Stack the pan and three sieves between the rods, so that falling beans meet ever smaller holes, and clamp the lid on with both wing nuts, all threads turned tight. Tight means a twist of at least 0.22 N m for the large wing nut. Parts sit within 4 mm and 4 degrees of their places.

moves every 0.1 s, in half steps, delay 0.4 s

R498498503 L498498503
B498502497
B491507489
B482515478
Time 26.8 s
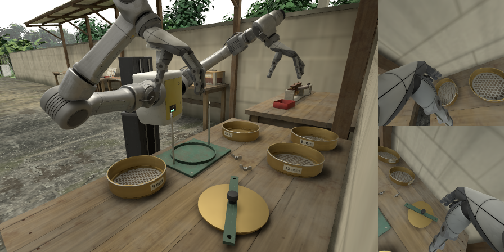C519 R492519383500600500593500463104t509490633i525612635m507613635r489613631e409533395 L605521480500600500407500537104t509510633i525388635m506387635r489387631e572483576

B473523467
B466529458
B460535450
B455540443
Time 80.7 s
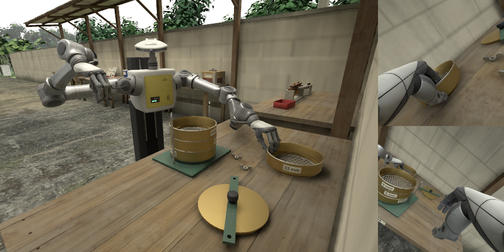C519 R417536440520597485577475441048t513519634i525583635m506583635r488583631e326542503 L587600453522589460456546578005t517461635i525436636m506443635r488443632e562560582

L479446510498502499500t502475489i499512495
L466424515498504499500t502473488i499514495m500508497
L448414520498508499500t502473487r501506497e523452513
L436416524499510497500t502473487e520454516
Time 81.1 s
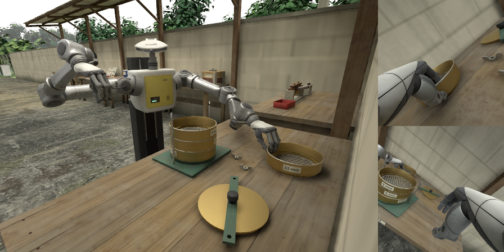C519 R417536440520597485577476441048t513519634i525583635m506583635r488583631e326542503 L587599453521589460456545578000t517457633i524440634m506444634r488444632e563559582

L429422527499510497500t502473488m500507496e517458514
L424424526498510499500t502473488e514458512
L424424526498510499500t502473488i497512495e511456509
L424424526498512499500t502473488
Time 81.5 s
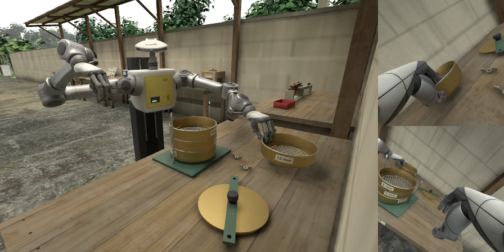C519 R417536440520597485577475441048t513519634i525583635m506583635r488583631e326542503 L578585456520589460459545580000t517458633i525440635m506445635r488443632e568550586

L423424528498512499500t502473488
L423424528498510499500t502473488
L423424525498510499500t502473488
L423424525498512499500t502473488e494454494
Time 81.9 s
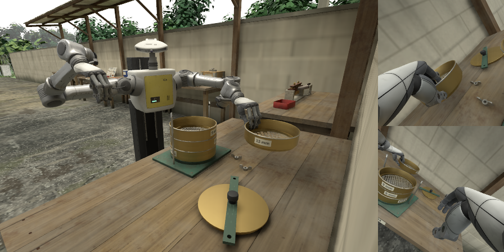C519 R417536440520597485577476441048t513519634i525583635m506583635r488583631e326542503 L562570461517589459465545582000t517458633i524440634m506445635r489443632e571541589

L423426528497512501500t502473488e495452497
L422430530497512501500t502473488e493458496
L417438531498512499500t502473488e489464491
L411444532498512499500t502473488e486466486
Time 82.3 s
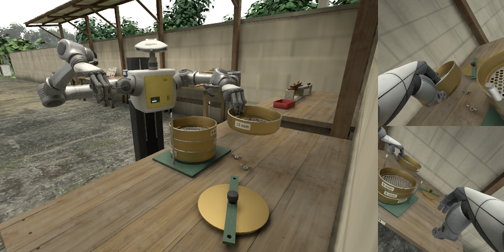C519 R417536440520597485577476441048t513519634i525583635m506583635r488583631e326542503 L546555466514590458472545585000t517458633i524440634m506445635r489443632e571532589

L407458531498512499500t502473488e483474482
L404470532498512499500t502473488e481480478
L406480533498514499500t502473488e483486479
L410488534497514501500t502473488e483492479
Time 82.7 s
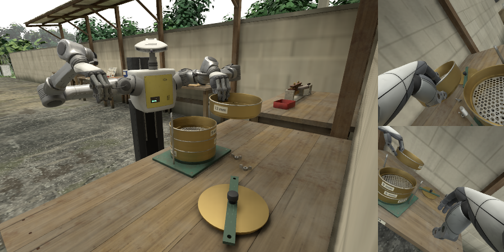C519 R417536440520597485577476441048t513519634i525583635m506583635r488583631e326542503 L528542472510590457479545587000t517458633i524440634m506445635r489443632e569523588

L422494530497512501500t501473488e483496479
L438496524498508499500t501473488e485498480
L458496515498506499500t501473488e488500485
L473496511t501473488e492500490
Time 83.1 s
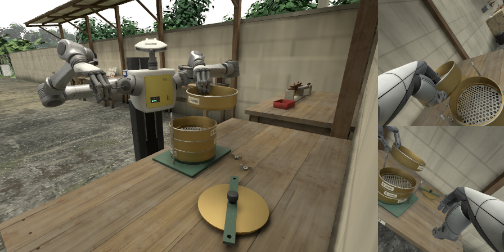C519 R417536440520597485577476441048t513519634i525583635m506583635r488583631e326541503 L508537478506590456487544589000t517458633i524440634m506445635r489443632e565519584

Lt501473488
L498494506496500499500t501473488r500507497
Lt501473488
Lt501473488
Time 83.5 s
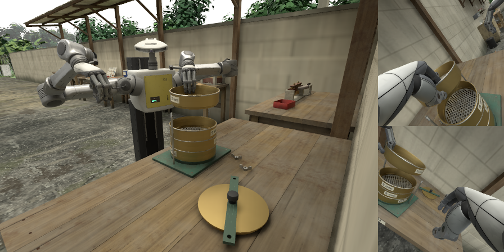C519 R417536440520597485577475441048t513519634i525583635m506583635r488583631e326541503 L496537482504590456492544589000t517458633i524440634m506445635r489443632e563518581

L501496503496500499500t501473488
L499500502492500497500t501473488
L500508500489502498500t501473488
L501528498485502497500t501473488
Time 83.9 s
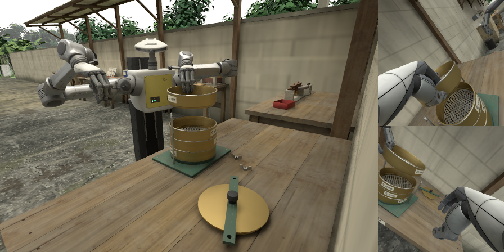C519 R417536440520597485577475441048t513519634i525583635m506583635r488583631e326541503 L495537482503589455493545589000t517458633i524440634m506445635r489444632e563518581

L502550497483500496500t501473488
L501568498487500498500t501473488i499512495
L502574501t501473488e503564499
L501564503t500473488
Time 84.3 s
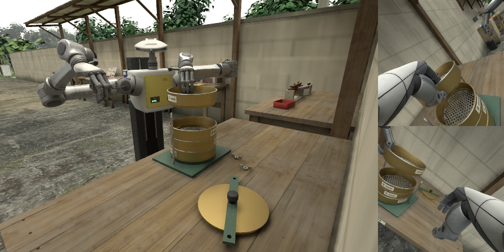C519 R417536440520597485577475441048t513519634i525583635m506583635r488583631e326541503 L495538482504587452493548587000t517458633i524440634m506445635r489444632e563523581

L499548504t500473488
L499534504t500473488r500507496
L501520503t500473488
L501508503t500473488
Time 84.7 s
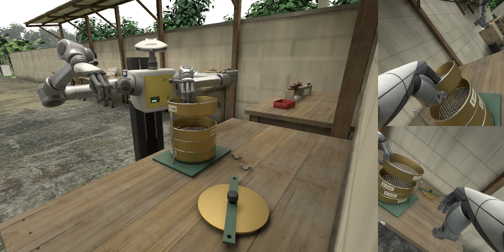C519 R417536440520597485577476441048t513519634i525583635m506583635r488583631e326542503 L496553480505584447494554584000t517458633i524440634m506445635r489443632e564536580

L500502507t500473488
L499498509t500473488
L499496509t500473488
L499496509t500473488
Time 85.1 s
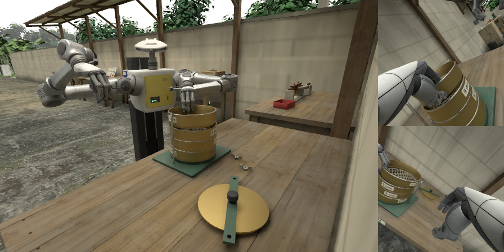C519 R417536440520597485577475441048t513519634i525583635m506583635r488583631e326542503 L495561480505584447494554584000t517458633i524440634m506445635r488444631e564541580

L500498507t500473488
L499498504500500500500t500473488
L501498503503500499500t500473488
L501498503503500499500t500473488
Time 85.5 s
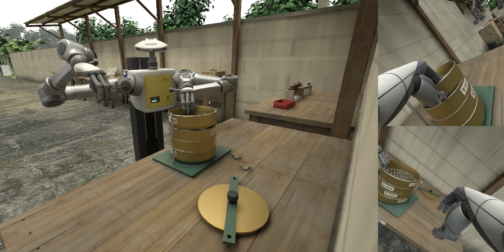C519 R417536440520597485577475441048t513519634i525583635m506583635r488583631e326542503 L495561481505584447494554584000t517458633i524440634m506445635r488444631e565542581

L502500501t500473488
Lt500473488
Lt500473488
Lt500474488
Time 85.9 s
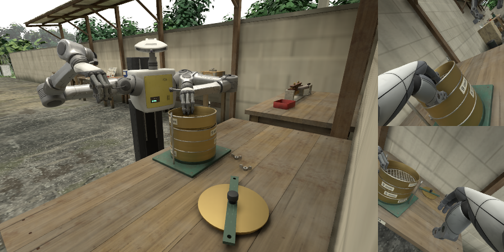C519 R417536440520597485577475441048t513519634i525583635m506583635r488583631e326542503 L495562482504586449494551586000t517458633i524440634m506445635r488444631e564541580

Lt500474488
L499498502500500500500t499480492i499509497m500505497r500505498
Lt500493498i500503499m500502499r500502499
Lt500501500i500499500m500499500r500499500
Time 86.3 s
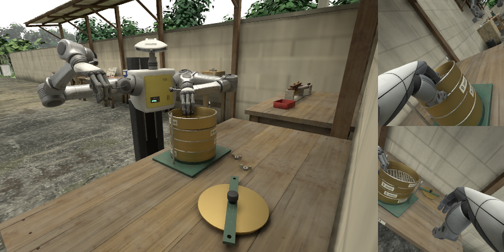C519 R417536440520597485577475441048t513519634i525583635m506583635r488583631e326541503 L495562481504586449494551586000t517458633i524440634m506445635r488444631e564541580

hold
Lt500501500m500499500r500499500
Li500500499r500499500
Lt500502500i500498500m500497500r500497500
L501500503500500500500t499505500i500495500m500493500r500494500
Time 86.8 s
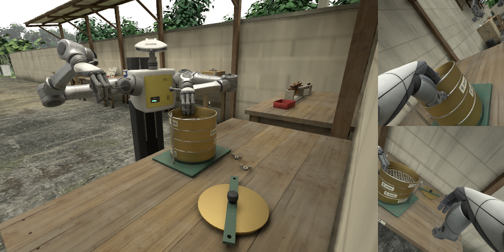C519 R417536440520597485577475441048t513519634i525583635m506583635r488583631e326542503 L495562481504587450493550586003t517460634i525438635m507443635r488442632e564540580

Lt499506500i500494500m500492500r500492500
L501498503t499503500i500496500
L501496503t500502501i500497501m500496501r501496500
L499486504t499504501i500495501m500494501r501494500
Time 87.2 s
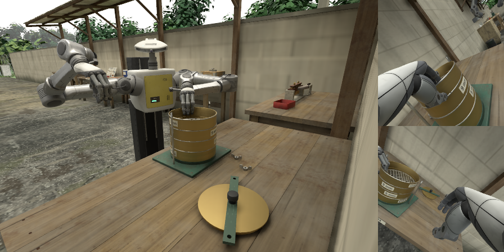C519 R417536440520597485577475441048t513519634i525583635m506583635r488583631e326542503 L495563481504586450493550586009t516462634i525435635m507440635r488439632e564541580

L502472504t499504500m500494500e501474498
L504448505i500498500
L512428508i500502500m500500499r499500500
L533422515504502501500t500503500i500499500m500498500r500498500
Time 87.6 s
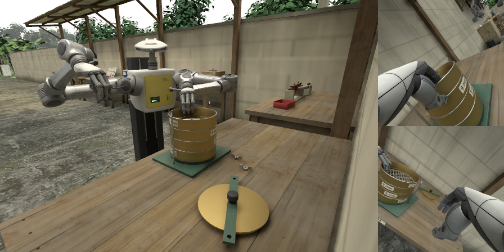C519 R417536440520597485577475441048t513519634i525583635m506583635r488583631e326541503 L495562481504586450494550586020t516467634i525430635m507432636r489431632e564540580

L559430523506504502500e532438553
L581452530507506500500
L595472535509506501500r500499500
L598484537509506501500
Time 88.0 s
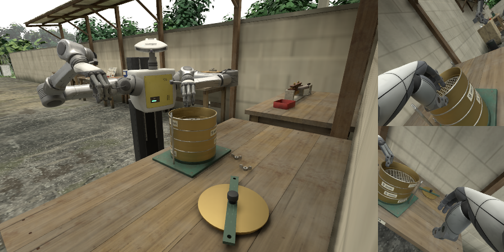C519 R417536440520597485577475441048t513519634i525583635m506583635r488583631e326541503 L499549482504587451494549587026t515470634i525428635m507429635r488428632e566530583

L596486536509506501500
L596488536510504499500
L596488536510504499500e519466573
L596488536510506499500
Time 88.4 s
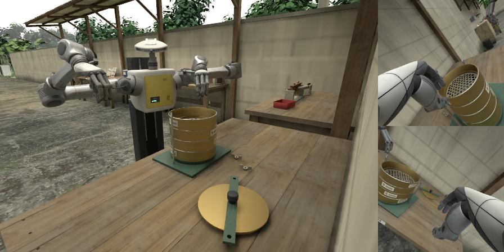C519 R417536440520597485577475441048t513519634i525583635m506583635r488583631e326542503 L517542489501590456498544590030t515472634i525426636m507427635r489426632e575522600

L598486534510506499500
L598488534512506501500
L596488536510506499500
L592488535510504499500
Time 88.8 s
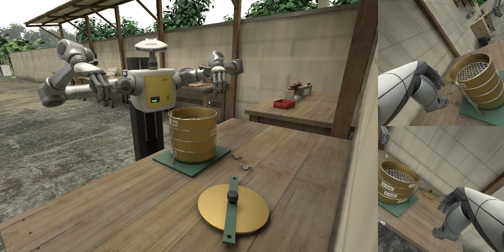C519 R417536440520597485577475441048t513519634i525583635m506583635r488583631e326542503 L538540496500593463501537593030t515472634i525426636m507427635r489426632e580516617

L589488533510504499500
L576490527508504498500
L559492523506504499500
L541494518
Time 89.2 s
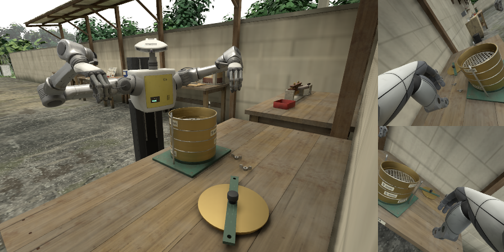C519 R417536440520597485577475441048t513519634i525583635m506583635r488583631e326542503 L558538504498595470505530595030t515472634i525426636m507427635r489426632e581511628

L525494512503500499500
hold
L501498503
hold
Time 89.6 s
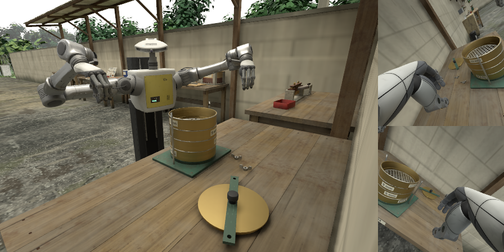C519 R417536440520597485577475441048t513519634i525583635m506583635r488583631e326542503 L572536508497597474508526596030t515472634i525426636m507427635r489426632e582511632

hold
hold
B501495504
B503486511
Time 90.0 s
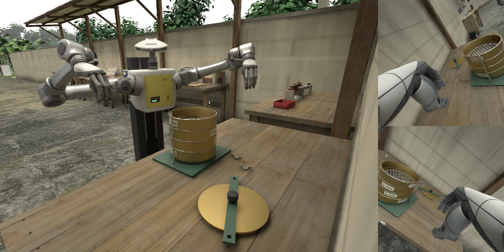C519 R417536440520597485577475441048t513519634i525583635m506583635r488583631e326542503 L573536509498597475508525596030t515472634i525426636m507427635r489426632e582510632

B506476520
B508466527
B510458534
B512450540
B514444546
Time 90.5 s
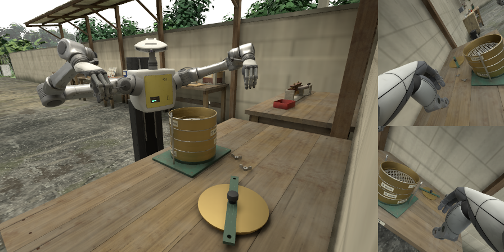C519 R419535438520597485578475443048t513519634i525583635m506583635r488583631e327542495 L573536510498597475506525597030t515472634i525426636m507427635r489426632e578510633

B516439550
B517436553
B518434554
B518433555
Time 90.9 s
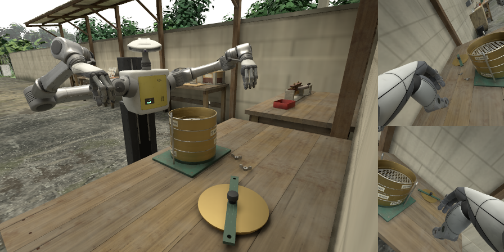C519 R427536422521597488584475451048t513519634i525583635m506583635r488583631e330542467 L573536509501597475496525597030t515472634i525426636m507427635r489426632e563510633

B517434554
B516436553
B516440549
B514446545
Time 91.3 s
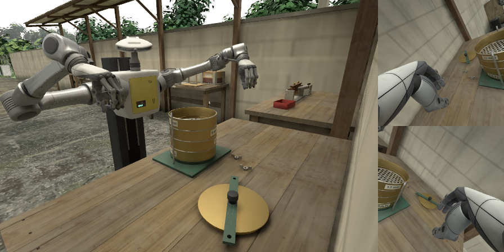C519 R442536400523597491591476465048t513519634i525583635m506583635r488583631e339542429 L572536510505597475480525595030t515472634i525426636m507427635r489426632e543510630

B512453539
B510460532
B508469525
B505479518
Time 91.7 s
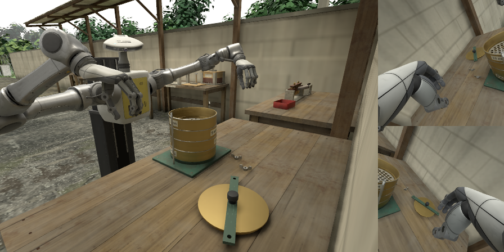C519 R460536382524597495595475480048t513519634i525583635m506583635r488583631e353541396 L571536510509597477466525591030t515472634i525426636m507427635r489426632e525510625

B502488510
hold
hold
hold
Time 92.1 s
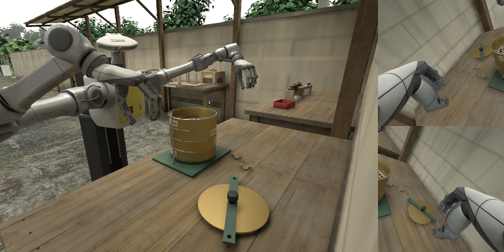C519 R472536372524597497596476488048t513519634i525583635m506583635r488583631e363541380 L571536510511597478458525587030t515472634i525426636m507427635r489426632e516510622

hold
hold
hold
hold
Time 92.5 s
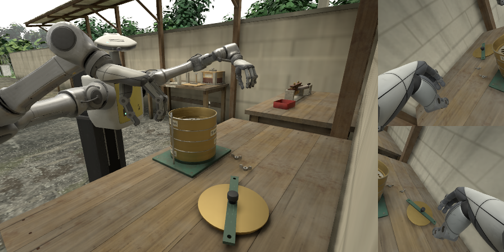C519 R473535372524597497596475489048t513519634i525583635m506583635r488583631e363542379 L571536511511597477457525587030t515472634i525426636m507427635r489426632e515510621

hold
hold
hold
R508504503500496500500
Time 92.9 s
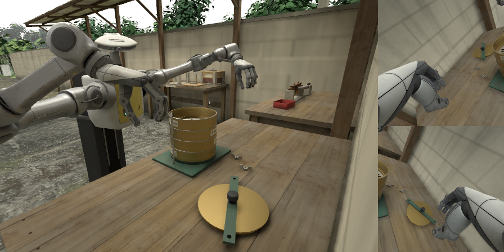C519 R473536372524597497596475489048t513519634i525583635m506583635r488583631e363542379 L571536511511597478457525587030t515472634i525426636m507427635r489426632e515510621

R521514502501490503500
R542528502499482504500
R560542504500474507500
R571552502499468509500
R578558502499464509500
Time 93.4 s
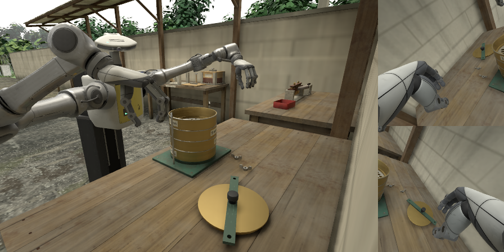C519 R475538372523597499597476492048t513519634i525583635m506583635r488583631e364541378 L571536511511597478457525587030t515472634i525426636m507427635r489426632e515510621

R582560504497464508500
R583558505497464508500
R583556505497464508500
R584558508494464508500
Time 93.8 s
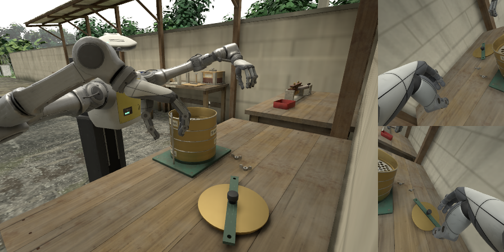C519 R490549372516599503598483514048t513519634i525583635m506583635r488583631e379541376 L571536511511597478457525587030t515472634i525426636m507427635r489426632e515510621

R582558507494464508500
R580558506493464507500
R576562505493466507500
R569566505493470507500
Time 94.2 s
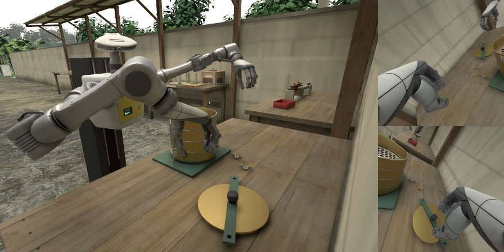C519 R507562372508600505591490540048t513519634i525583635m506583635r488583631e404549377 L571536511511597478457525587030t515472634i525426636m507427635r489426632e515510621

R553564504495478504500
R535558505494484501500
R518542502496492499500
R509524501497496501500
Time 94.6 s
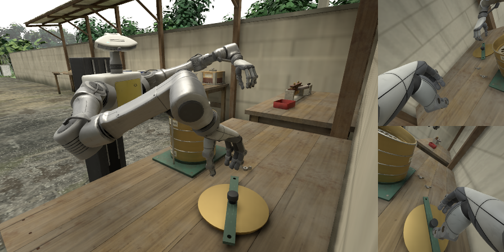C519 R524576373501600502578498562048t513519634i525583635m506583635r488583631e428551384 L571536511511597478457525587030t515472634i525426636m507427635r489426632e515510621

R502510501
hold
hold
hold
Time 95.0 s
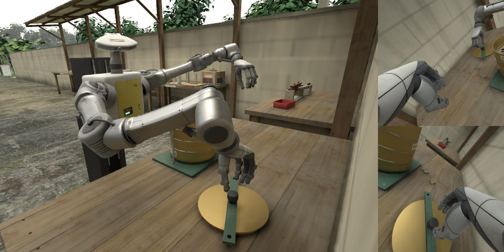C519 R529586373500600500573500569048t513519634i525583635m506583635r488583631e436553388 L571536511511597478457525587030t515472634i525426636m507427635r489426632e515510622

hold
hold
R497498501
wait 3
R499510502
R497522501
